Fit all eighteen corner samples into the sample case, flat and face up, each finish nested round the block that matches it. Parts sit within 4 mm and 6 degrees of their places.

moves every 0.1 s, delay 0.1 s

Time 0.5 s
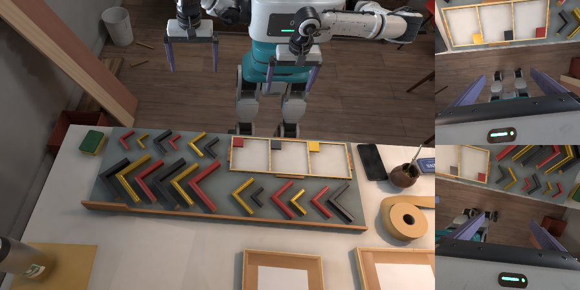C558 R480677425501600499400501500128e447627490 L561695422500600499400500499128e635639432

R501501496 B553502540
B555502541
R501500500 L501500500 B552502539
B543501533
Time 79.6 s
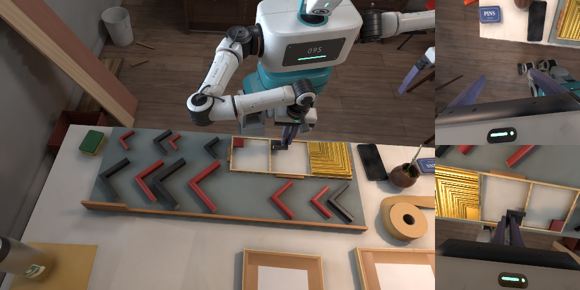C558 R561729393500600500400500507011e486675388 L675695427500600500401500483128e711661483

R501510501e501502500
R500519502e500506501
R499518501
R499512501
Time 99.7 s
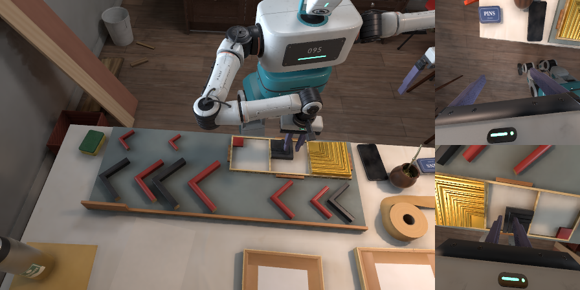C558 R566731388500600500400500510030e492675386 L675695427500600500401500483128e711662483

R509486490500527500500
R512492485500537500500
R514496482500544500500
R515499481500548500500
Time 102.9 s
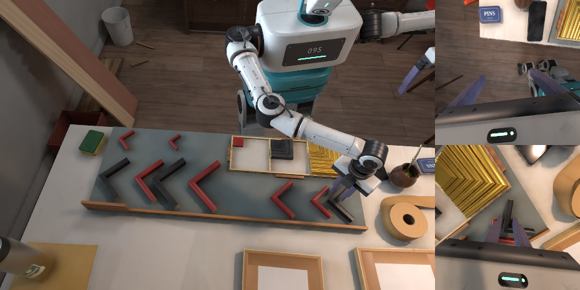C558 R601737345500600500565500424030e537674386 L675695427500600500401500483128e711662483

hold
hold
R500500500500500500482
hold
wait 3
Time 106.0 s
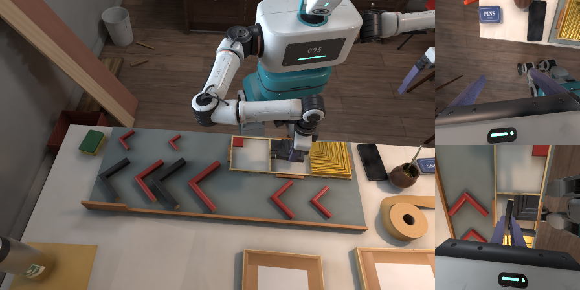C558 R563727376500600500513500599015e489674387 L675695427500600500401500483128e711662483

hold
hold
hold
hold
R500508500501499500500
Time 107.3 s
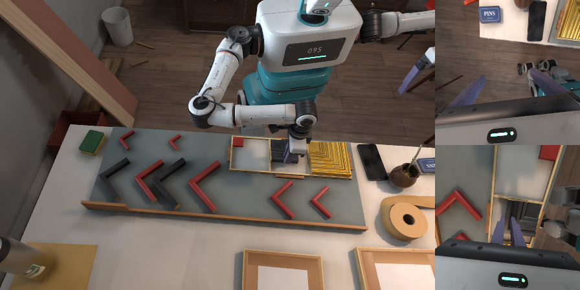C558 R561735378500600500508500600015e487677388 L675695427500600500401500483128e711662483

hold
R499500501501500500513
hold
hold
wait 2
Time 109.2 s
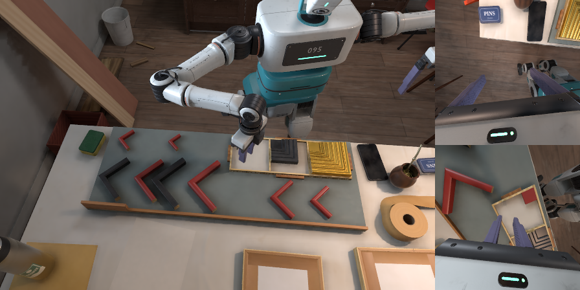C558 R516726376501600500569499573032e451673417 L675695427500600500401500483128e711662483

R437500497500527501500
R437500496500527501500
R437500496500527501500
R437500497500527501500
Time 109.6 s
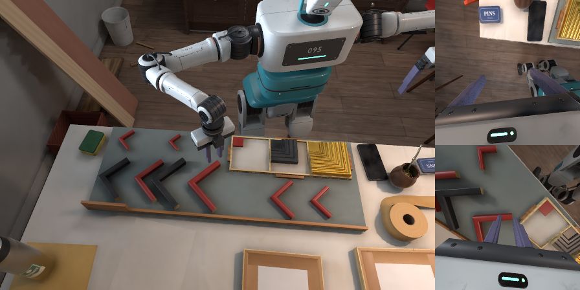C558 R488726374500600500592499538032e442672435 L675695427500600500401500483128e711662483

R437500497500527500500
R437500497500527500500
R437500496500527501500
R438500496500527502500
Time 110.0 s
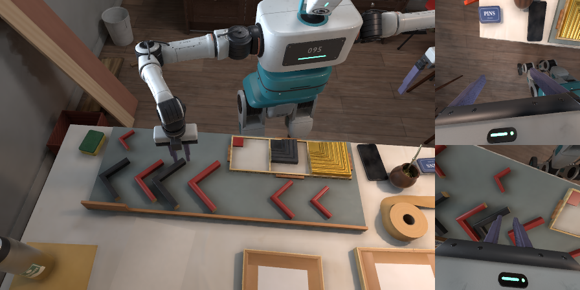C558 R460726373501600501600499497032e440671444 L675695427500600500401500483128e711662483

R438500496500527501500
R437500496500527501500
R437501496500527501500
R439503496499527501500
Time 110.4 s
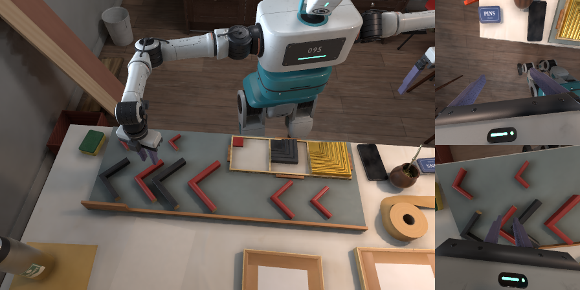C558 R432726371501600501590499457032e440671444 L675695427500600500401500483128e711662483

R444506496499525502500
R451509496500521502500
R465510496500515502500
R478509496500509502500
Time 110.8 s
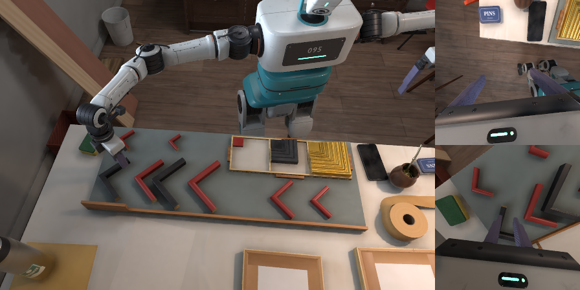C558 R409729370501600501569499428032e442672435 L675695427500600500401500483128e711662483

R490505498500504501500
hold
R500500499
R500500499500500501500
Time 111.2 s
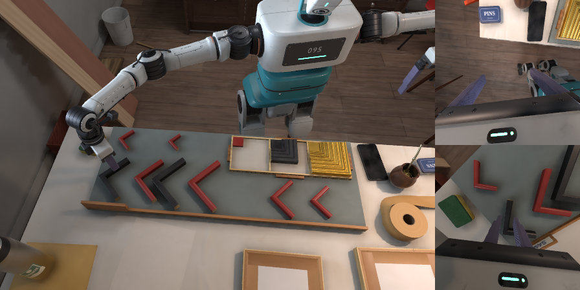C558 R405730370501600500565500424032e443673433 L675695427500600500401500483128e711661483

hold
hold
hold
R500510499
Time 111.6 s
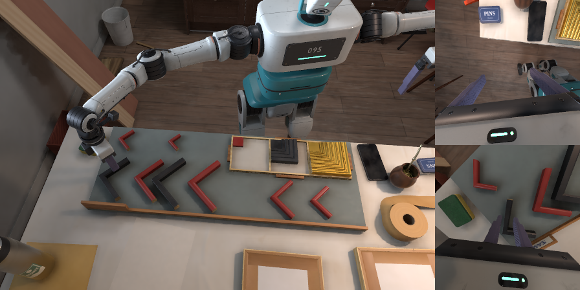C558 R405730369500600500565500424032e443673433 L675695427500600500401500483128e711661483

R500519499
R499517499
R499509500499500500500
R500504500
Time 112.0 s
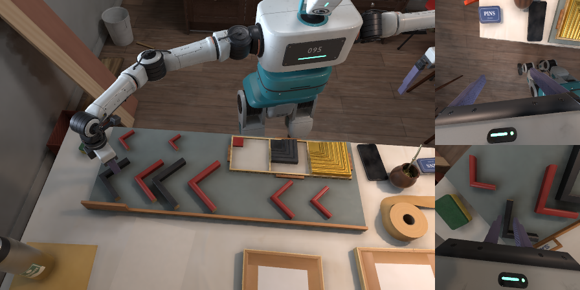C558 R404737369500600500565500424032e443674434 L675695427500600500401500483128e711661483

hold
hold
R501500500500500500481
R501499500
hold
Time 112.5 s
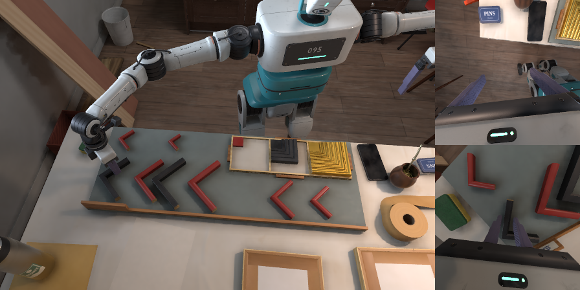C558 R405737369500600500565500424032e442674434 L675695427500600500401500483128e711661483

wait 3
R500500500500500500495
hold
hold
R500488500
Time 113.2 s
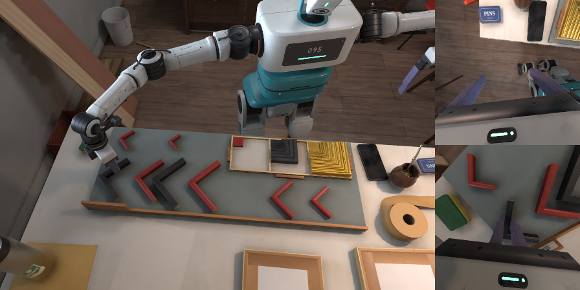C558 R405737369500600500565500424017e442674434 L675695427500600500401500483128e711661483

R501476500
R508471500500496500500
R519472500500492500500
R534479501500486500500
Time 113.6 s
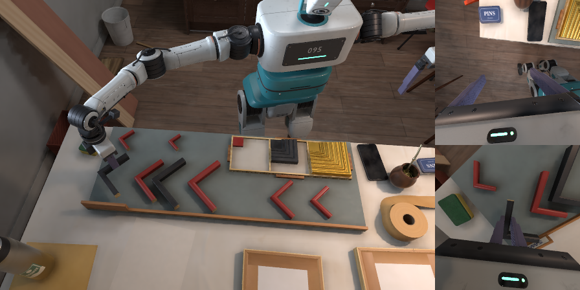C558 R409725369500600499570500428017e442672436 L675695427500600500401500483128e711661483

R547489502501480500500
R556496501501475499500
R562499501500473499500
R564500501500473499500
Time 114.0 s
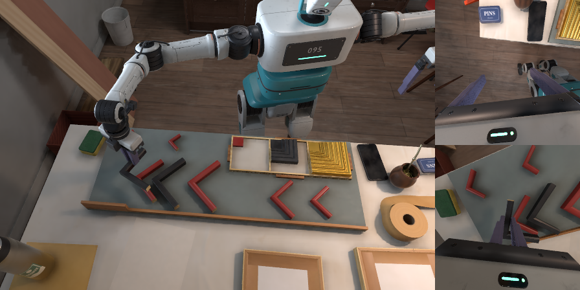C558 R432722370498600499590501457017e440670443 L675695427500600500401500483128e711661483

R565501501501473498500
R565501501501472498500
R565501501501472499500
R565501501501472499500
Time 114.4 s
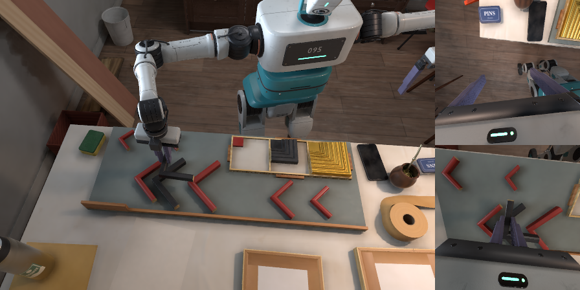C558 R460722370499600500600501497017e440671441 L675695427500600500401500483128e711661483

R565501501500472499500
R565500500500472499500
R564500501501473499500e512504467
R564500501501473499500e515502464
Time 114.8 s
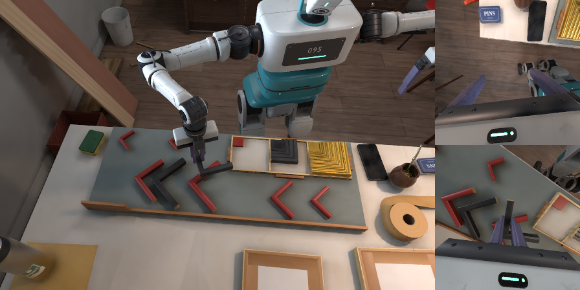C558 R488723371499600500592501538017e444674429 L675695427500600500401500483128e711661483

R564500501500473499500
R563500501500473499500
R563500501501473499500
R563501501501473499500e535501458
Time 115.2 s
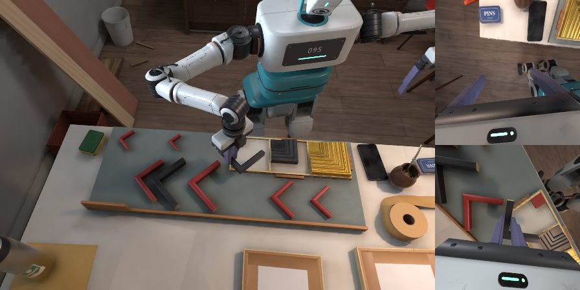C558 R516723372499600500569501573017e456676411 L675695427500600500401500483128e711661483

R564501501500473499500e538494461
R564500501500472499500e542490463
R562502501500473499500e544489467
R557505501500476499500e542494473
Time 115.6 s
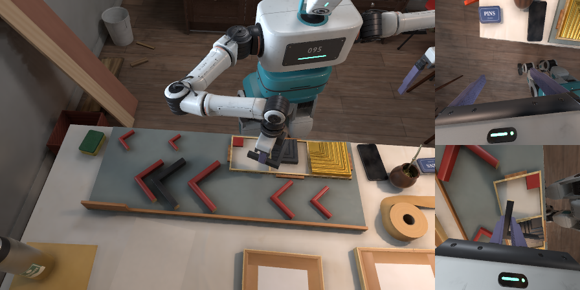C558 R544723372499600501533500594017e475672394 L675695427500600500401500483128e711661483

R549508500499479499500e539499479
R535510500499485499500
R522509500500491499500
R510505500500495499500
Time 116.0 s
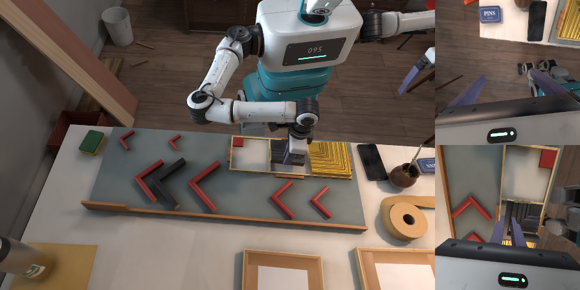C558 R560727373499600500509500600017e488672387 L675695427500600500401500483128e711661483

hold
hold
hold
R500500500
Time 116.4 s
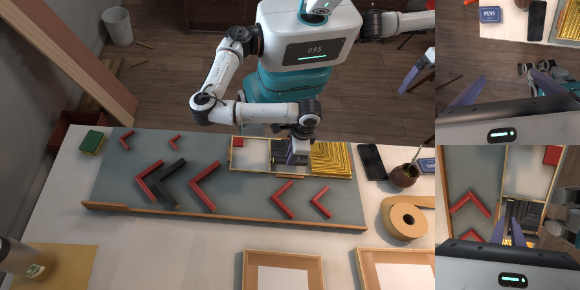C558 R561727373500600500508500600017e488673387 L675695427500600500401500483128e711661483

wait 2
R500507500
R501514501
R500516501
R499514501
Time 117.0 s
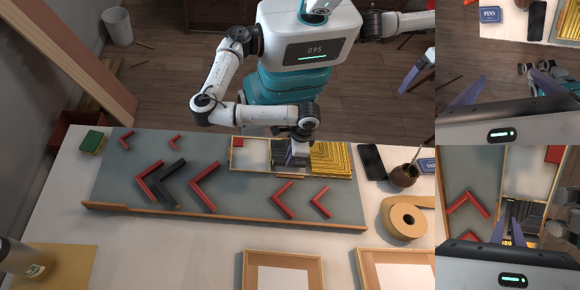C558 R561732373500600500508500600017e488675387 L675695427500600500401500483128e711661483

R497508503
R497502504
R498500503501500500500
hold
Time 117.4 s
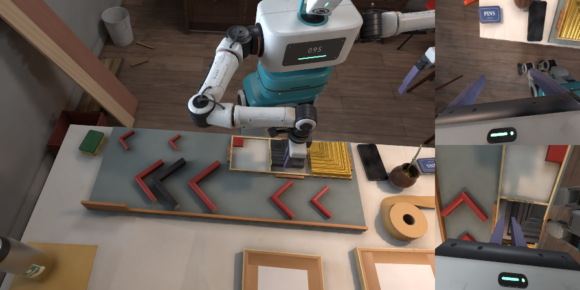C558 R560734374500600500508500600017e487676388 L675695427500600500401500483128e711661483

hold
R499495501
R500490501500500499500
R502484498498500496500
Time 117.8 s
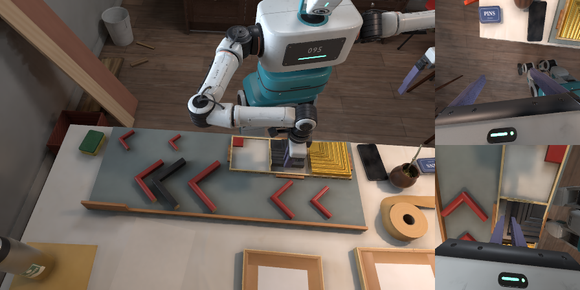C558 R560732374500600500508500600017e487675388 L675695426500600500401500483128e711661483

R504482495497499493500
R503488496498499494500
hold
hold
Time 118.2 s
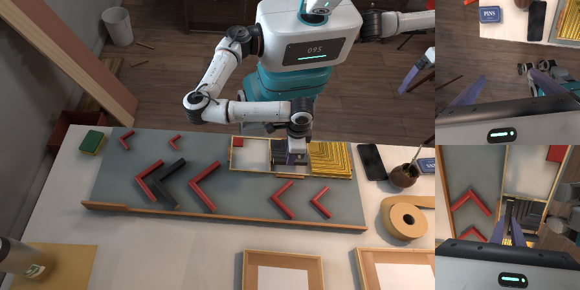C558 R561727373508600497507502600017e483674389 L675695427500600500401500483128e711661483

hold
hold
R501500499503501504500
R502501498506501508500
R502507498504500506500
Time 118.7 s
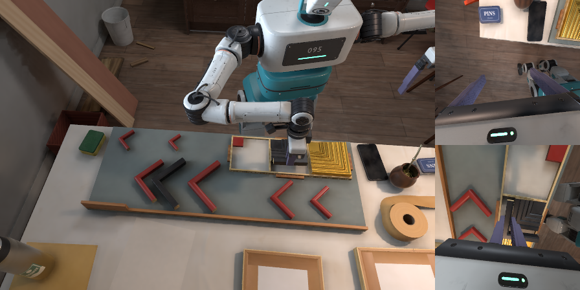C558 R561728372504600500508499600017e488674387 L675695427500600500401500483128e711661483

R500513499501500502500
R499515501
R498514502
R497509504
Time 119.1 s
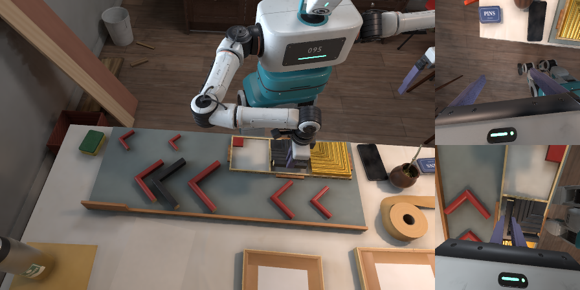C558 R562733372500600503508497600017e489676387 L675695427500600500401500483128e711661483

R495503505
R496500504
hold
R500500501
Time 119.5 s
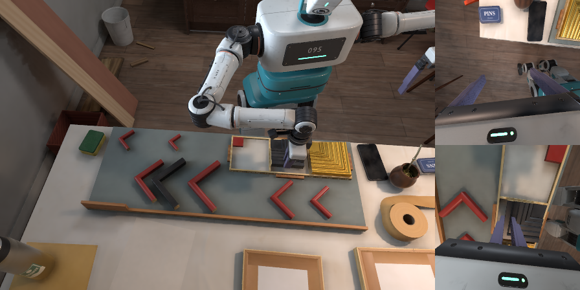C558 R560734374500600502508498600017e487677388 L675695427500600500401500483128e711661483

hold
R500499501
R500495501
R500490500
R502484498498499496500
